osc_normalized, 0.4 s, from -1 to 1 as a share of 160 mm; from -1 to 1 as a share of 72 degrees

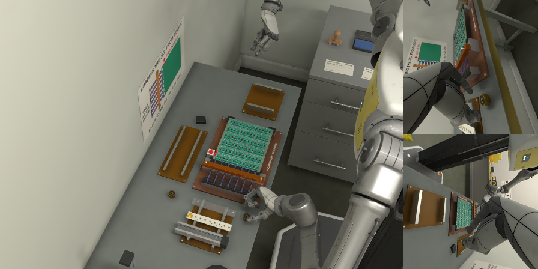R 513 -426 211, 48 43 -76, -67 74 0, 3, tips 16 37 135, 17 65 136, 7 47 80, -11 43 71. L 389 178 42, 58 27 -77, -44 90 -2, 23, tips 14 -23 134, 16 -78 136, 7 -47 81, -11 -43 72. Base. Camera 318 1043 1465, 17 -62 -77, -96 -28 1

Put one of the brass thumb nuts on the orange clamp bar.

[0.000, 0.000, 0.000, 0.000, 0.000, 0.000, 0.94, 0.000, 0.000, 0.000, 0.000, 0.000, 0.000, 0.000, 0.000, 0.000, 0.000, 0.000, 0.000, 0.000, -0.004, -0.085, 0.000, 0.000, 0.000, 0.55, 0.000, 0.000, 0.000, 0.000, 0.000, 0.000, 0.000, 0.000, 0.000, 0.000, 0.000, 0.000, 0.000, 0.000, 0.000]
